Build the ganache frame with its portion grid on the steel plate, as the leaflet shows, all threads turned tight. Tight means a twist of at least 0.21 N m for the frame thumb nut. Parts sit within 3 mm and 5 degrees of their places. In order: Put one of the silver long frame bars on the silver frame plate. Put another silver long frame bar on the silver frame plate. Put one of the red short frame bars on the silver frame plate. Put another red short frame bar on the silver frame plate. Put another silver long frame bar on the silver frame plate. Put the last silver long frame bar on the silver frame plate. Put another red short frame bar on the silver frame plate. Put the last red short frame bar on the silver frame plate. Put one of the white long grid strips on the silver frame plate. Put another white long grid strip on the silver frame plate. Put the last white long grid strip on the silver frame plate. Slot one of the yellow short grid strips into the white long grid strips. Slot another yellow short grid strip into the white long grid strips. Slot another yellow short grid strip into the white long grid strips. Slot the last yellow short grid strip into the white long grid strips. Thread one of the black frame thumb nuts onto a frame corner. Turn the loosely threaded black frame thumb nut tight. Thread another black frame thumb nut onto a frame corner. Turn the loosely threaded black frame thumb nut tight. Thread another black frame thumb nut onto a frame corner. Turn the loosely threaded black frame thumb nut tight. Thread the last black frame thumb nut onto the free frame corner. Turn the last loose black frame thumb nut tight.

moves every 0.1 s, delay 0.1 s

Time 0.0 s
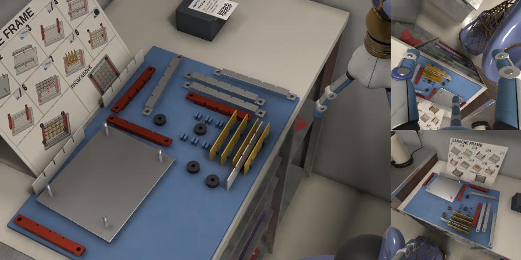C550 R571700424500600500456500410142t500418647i571541647m429541647e592633345

hold
B504499498
B514496495
B525492491
B533489487
B536488485
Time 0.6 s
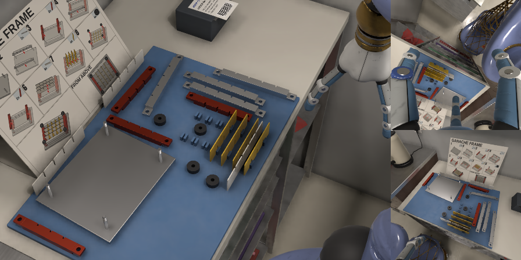C550 R567700429500600501454500411142t500418647i571541647m429541647e588633349

B533489487
B525491491
B512496495
hold
hold
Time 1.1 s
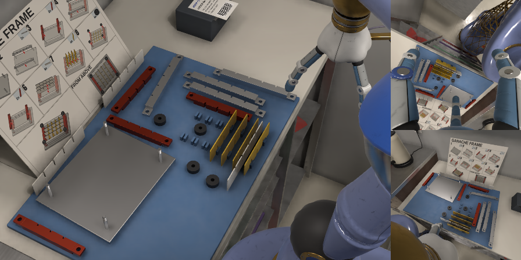C550 R561701439500600500451500413142t500418647i571541647m429541647e577633359

hold
hold
hold
R500498500t500502500i498499500m502499500
R500497500t500508500i493496500m507496500
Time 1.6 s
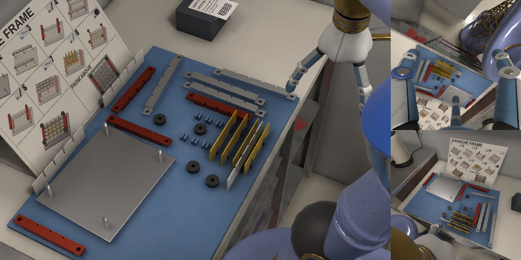C550 R561700439500600500451500413142t500419647i570541647m430541647e577633359

Rt500512500i490494500m510494500
Rt500511500i491495500m509495500
Rt500508500i491495500m509495500
Rt500506500i491495500m509495500
Rt500505500i491495500m509495500
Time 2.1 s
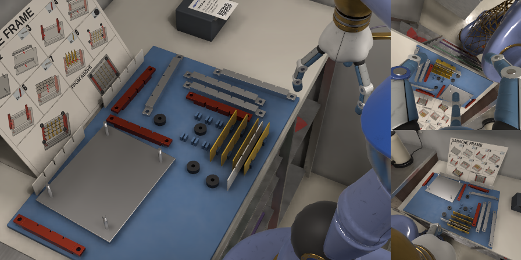C550 R561700439500600501451500413114t500434647i556532647m444532647e578633359

R499498502t500505500i491495500m509495500
R497495506502501498500t500507500i491495500m509495500e490496501
R494490512504502496500t500508500i491494500m509494500e480493502
R489486518505502494500t500508500i490494500m510494500e471491506
R484485526506502492500t500508500i490494500m510494500e462490511
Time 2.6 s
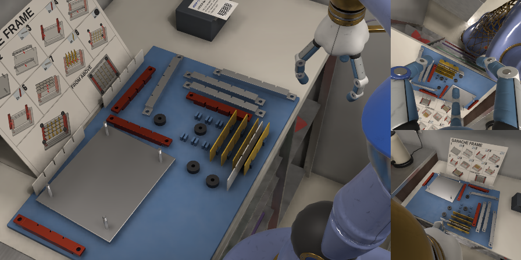C550 R559696443505600505450507414086t500444647i542524647m458524647e570630360

R478487533507502491500t500508500i490494500m510494500e454490517
R473493539506501491500t500508500i489494500m511494500e450493525
R469503545505500492500t500510500i489494500m511494500
R466515552503500494500t500512499i495497499m505497499e451504545
R465529554501499496500t500512499i495497499m505497499e457511553
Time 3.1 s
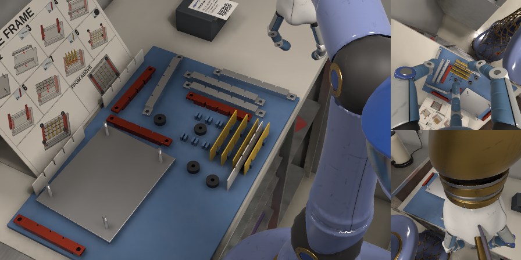C550 R544695466520597513450522416054t500459647i528516647m472516647e544628377

R468544553499499499500t500513500i497498500e468518559
R472554550497499502500t500504499i493496498m507496498e478523560
R476561546496499506500t500501500i499500500m501500500e488527560
R480563540496500509500t500503500i500500501m500500501e498530556
R485560532496502510500t500510498i491495497m508495497e505530549
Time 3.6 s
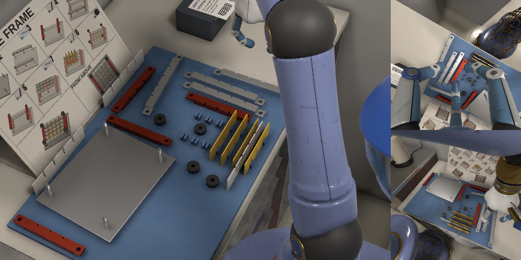C550 R530723491515599506450512414042t500468646i524514646m476514646e533641410

R488553525497502510500t500500501i501500500m500500501e509528541
R491543519498502510500t500500501e511523531
R494532513498502508500i505503502e511518522
R497519507499502506500
R499508503m499501500
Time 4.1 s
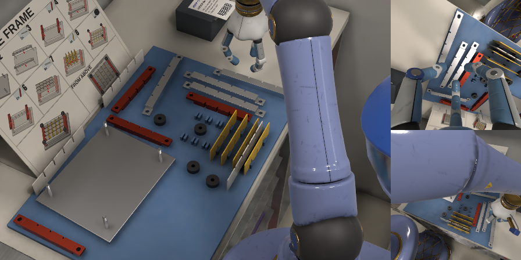C550 R526743500502600499446500416039t500472647i524514646m476514647e537652425

hold
hold
R501499508501496494500
R503503516501493488500
R503518518501492487500
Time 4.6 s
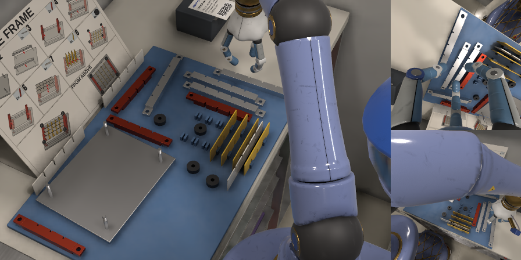C550 R526744503505600500449503414040t500472647i525514647m476514647e537654426

R503531513501494490500
R502532507501497494500
R501525502
R500514500
hold
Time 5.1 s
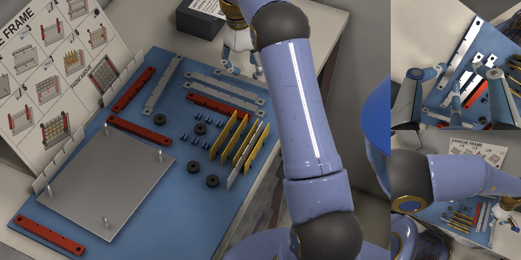C550 R528758508518598501456509411040t500472647i525514647m476514647e532664433

hold
hold
hold
R500506501
R499513501
R499518501
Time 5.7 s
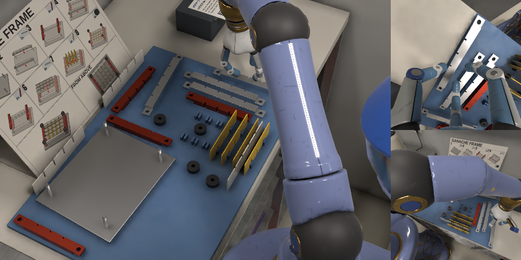C550 R528760508518598502456510411040t500472647i525514647m476514647e531666434

R500518500
R500516499
R500511500
R500506500
R500503500t500504500i497498500m503498500
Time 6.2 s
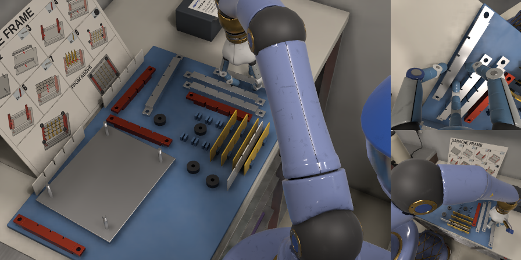C550 R527768508518598502456510411040t500472647i525514647m476514647e531669436

Rt500509500i492496500m508496500
Rt500512500i489494500m511494500
Rt500505498i494497498m506497498
Rt500509495i490494494m510493494
Rt500515491i485490489m515489489
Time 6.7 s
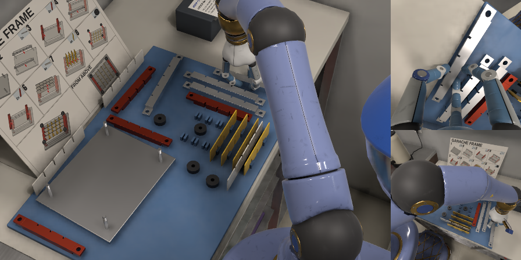C550 R527768508518598502456510411025t500478648i517511647m483511647e531669436

Rt500516492i487490491
R500496500t500518491i491489494m510489493
R500493500t500519491i497489497m505489496
R500489500t500517492m503488497
R500487500i498488497
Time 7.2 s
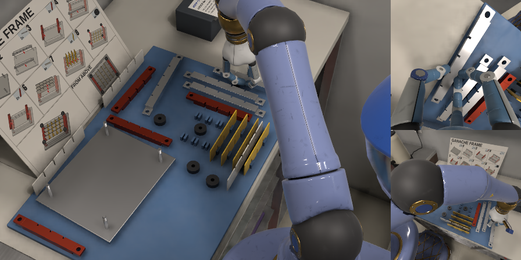C550 R527767508518598502456510411014t500479646i507509642m492510642e531668436

R500487500i499487497m502487496
R500489500
R500494500
Rt500518491i501487497m501487496
R500499500
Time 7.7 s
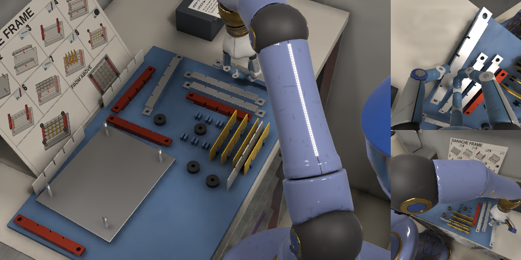C550 R527762508517598502456510411014t500478646i507508643m492509643e531666435

Rt500519491i502487497m500486496
R500497500
R500489500i503487498m499487497
R497479498500502500500
R484472490501509501500
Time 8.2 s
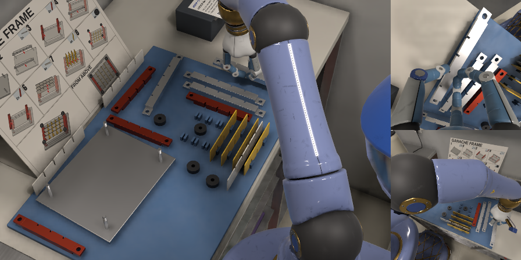C550 R527759508517598502455510411014t500478647i508508643m491508643e531664433

R470472482501518502500
R458480475501530503500
R453491472502539504500
R453497472502543503500
R455498474502544502500
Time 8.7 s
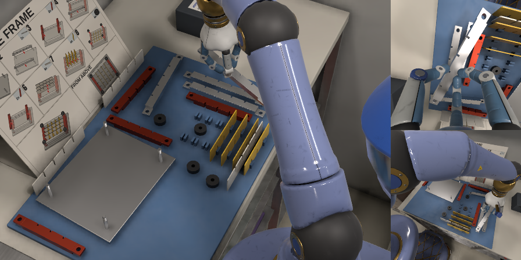C550 R511750498513599499423509437014t500478647i508508643m491508643e524658426

R456500474501544501500t500520490i503487498m499486497
R456500474501544501500
R455500473500544501500
R452499471499543501500
R449499470498538501500
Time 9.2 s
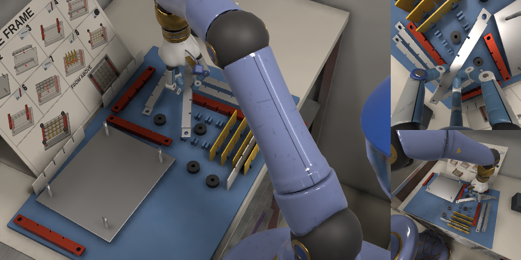C550 R486749484506600493401507512014t500478647i508508643m491508643e512657419

R446500469497530502500
R445500468496517503500
R445499467496506504500
R445499467496501505500
R445500468496500505500e481511490
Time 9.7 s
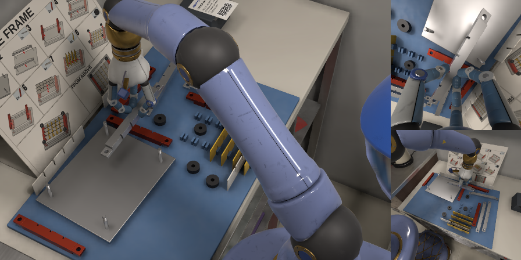C550 R457749467498599486415506553014t500478647i508508643m491508644e501659413

R449501470497500505500e481512491
R454503473497500505500e484512493
R468505481498500504500
R481508489498500503500
R491506495
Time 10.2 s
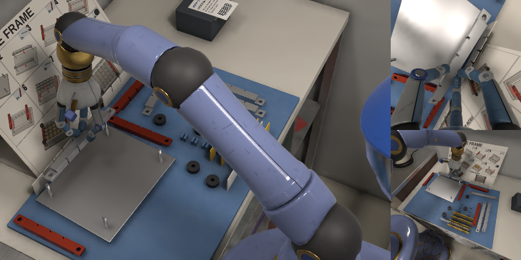C550 R431751452491598481415502553014t500478647i508508643m491508644e491667409

hold
hold
hold
hold
hold
R501500498500499503500
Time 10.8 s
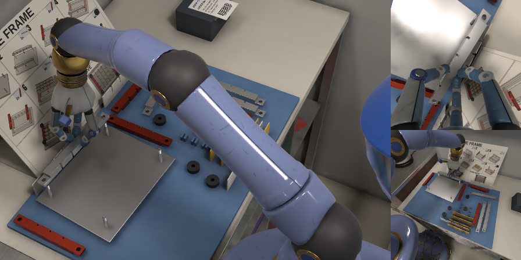C550 R430752451490597480415502553014t500478647i508508643m491508644e491667409

R502502496499498505500
R502503497
R501503500
R500504500
R500505500
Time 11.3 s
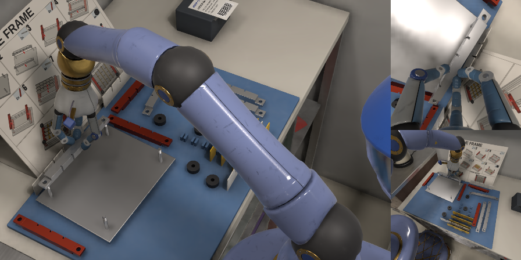C550 R430754450486597479414498551014t500478647i508508643m491508644e492665409

hold
hold
hold
R500497499501500500500
R499494499503499500500
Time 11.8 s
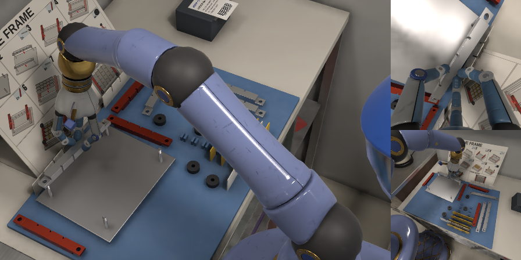C550 R430755450486597479414498551014t500478646i508508643m490507644e492666410

R499492499503499500500
R499492499503499499500
hold
hold
hold
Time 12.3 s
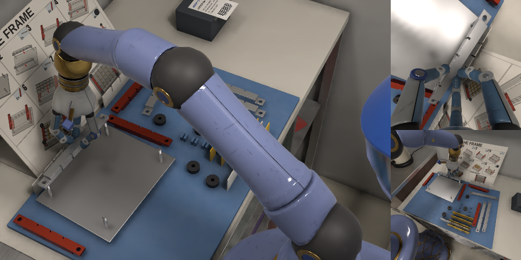C550 R430752450487598483413497550014t500478646i508508643m490507644e492664407

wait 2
R501500500499500502500
R502502500498500504500
R502502500498500503500
R501501500
R499501499
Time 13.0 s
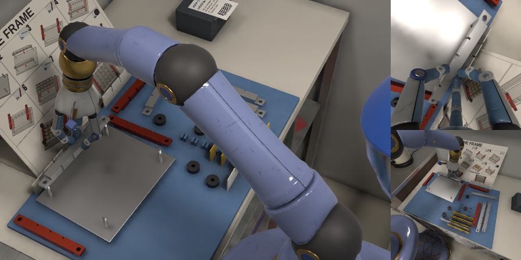C550 R430753450483597481414495550014t500478646i508508643m490507644e494663408

R499501499
R501501499
hold
R501502501t500521489i504487497m501487495
R500502502
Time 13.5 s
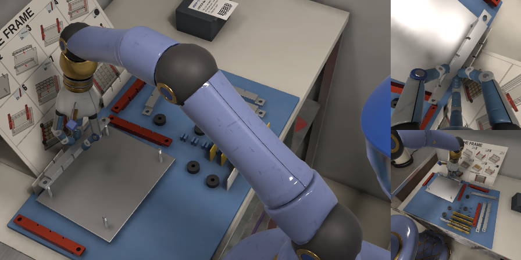C550 R430754450483597481414495550014t500478646i508508643m490507644e494663408

R499502501
R498500500
R499501499
R501502499
hold
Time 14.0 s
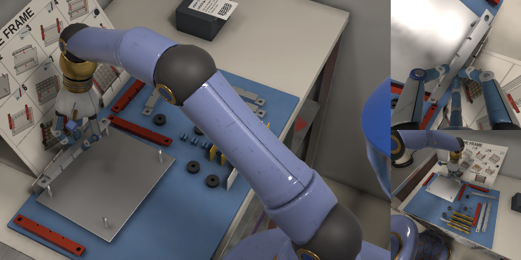C550 R430755450483597481414495550015t500478646i508508643m490507644e493664409

hold
hold
R499498499501499499500
R499495499502499499500
R499493499503499499500
R499493499503499499500
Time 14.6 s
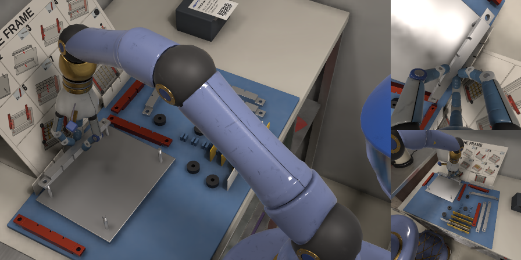C550 R430754450484597482413495549015t500478646i508508642m490507644e493663408

R500495499
hold
hold
hold
hold
R500501501498500500500
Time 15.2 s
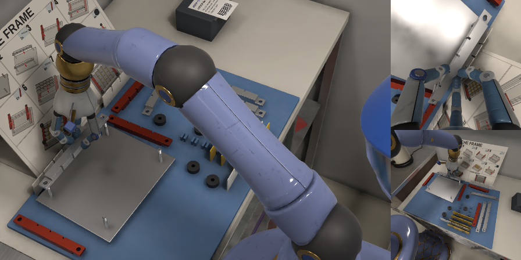C550 R430753450485598484413495548015t500478646i509508643m490507643e493662407

R500502501496501501500
R500502501
R500501500
R500501499
R500501498
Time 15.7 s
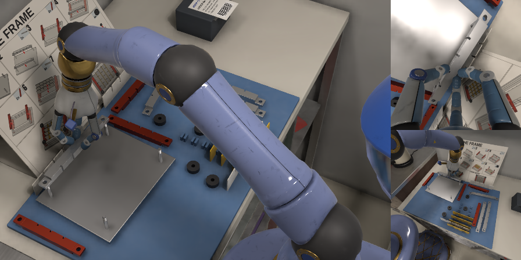C550 R430754450484597481413495549015t500478646i509508643m490507643e493664408

R501501499
R502501500
R502502501
R501502502
R498501502
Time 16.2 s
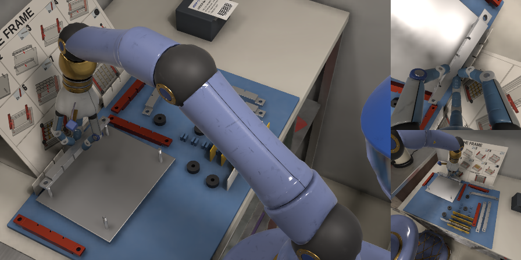C550 R430754450484597481413496549015t500478646i509508643m490508643e493664409

R497500500
R499501499
R501502499
hold
hold
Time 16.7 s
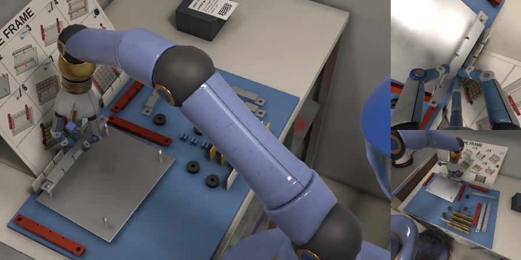C550 R430755450484597481413496549015t500478646i509508643m491508643e493664409

hold
R500497500498501502500
R500494500496501503500
R501492501495501503500
R501493500496501503500
